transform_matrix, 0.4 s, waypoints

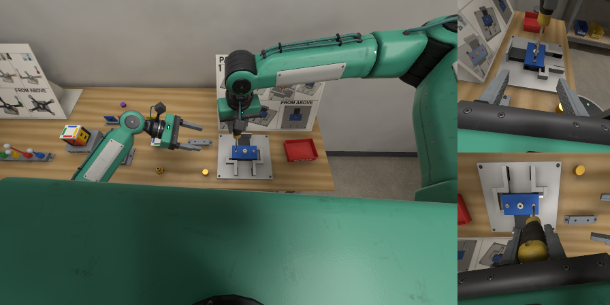R 448 -2 201, 0 0 -100, -21 98 0, 33. L 444 134 132, 6 -90 -43, -100 -6 0, 74. Base. Head 4 63. Camera 118 5 679, 45 3 -89, 6 -100 0
right matrix: -0.977 -0.212 -0.001 0.448 -0.212 0.977 -0.005 -0.002 0.002 -0.004 -1.000 0.201; gripper: 0.033
left matrix: 0.026 -0.998 0.057 0.444 -0.431 -0.063 -0.900 0.134 0.902 -0.001 -0.432 0.132; gripper: 0.074
base: 0.000 0.000 0.000
head: 0.062 1.100

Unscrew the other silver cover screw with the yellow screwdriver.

right matrix: -0.904 0.428 0.001 0.446 0.428 0.904 0.000 -0.002 0.000 0.000 -1.000 0.201; gripper: 0.000
left matrix: 0.026 -0.998 0.057 0.444 -0.431 -0.062 -0.900 0.135 0.902 -0.001 -0.432 0.133
head: 0.060 1.098
